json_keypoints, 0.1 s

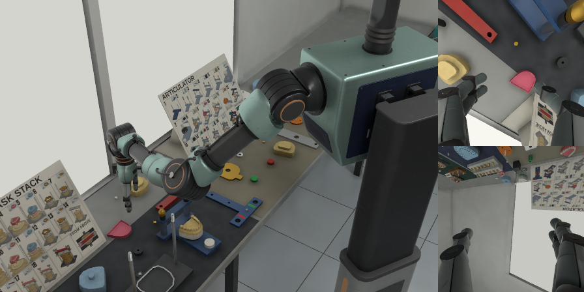R 474 -244 1135, 97 4 -25, -7 99 -12, 126, tips 0 -75 146, 12 74 147, -12 74 147. L 450 531 912, -1 0 -100, -92 39 1, 82, tips 0 50 145, 12 -48 147, -12 -49 147. Base. Camera -785 794 2019, 73 -34 -59, -42 -91 0
{"right": {"points": [357.9, -248.6, 1164.1, 479.2, -316.4, 1143.4, 469.0, -171.7, 1125.7], "thumb": [0.0, -74.9, 145.6], "index": [11.5, 73.6, 146.7], "middle": [-11.5, 73.6, 146.7]}, "left": {"points": [451.2, 531.7, 1032.2, 403.4, 551.1, 912.5, 496.9, 511.2, 911.9], "thumb": [0.0, 50.1, 145.4], "index": [11.5, -48.4, 146.5], "middle": [-11.5, -48.8, 146.8]}, "base": [0.0, 0.0, 0.000]}

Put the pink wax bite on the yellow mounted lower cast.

{"right": {"points": [357.8, -248.5, 1164.1, 479.1, -316.3, 1143.5, 469.0, -171.7, 1125.8]}, "left": {"points": [438.2, 563.3, 1015.0, 397.9, 594.0, 894.9, 477.7, 530.6, 895.1], "thumb": [0.0, 50.5, 145.3], "index": [11.5, -48.8, 146.5], "middle": [-11.5, -49.2, 146.8]}}
